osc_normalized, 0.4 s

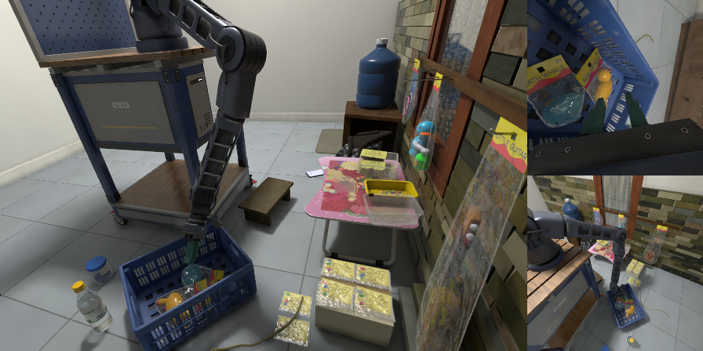R 387 -539 201, 1 -68 -73, 19 -72 67, 34. Camera 873 -1044 863, -30 82 -48, 95 30 -8

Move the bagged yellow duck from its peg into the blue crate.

[0.003, -0.036, 0.297, 0.000, 0.000, 0.000, 0.38]
